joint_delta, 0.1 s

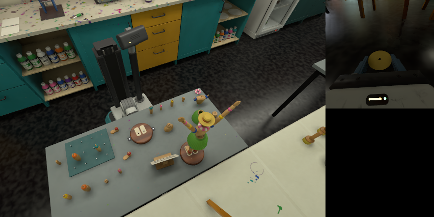R joints 5 100 65 156 52 7, 771 13 47, 87 25 -42, 27 -96 0, 64. Torso joints 26. Base. Camera 860 -171 1662, -49 30 -82, 51 86 1

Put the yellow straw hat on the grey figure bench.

R500493518502511495490 B500500500
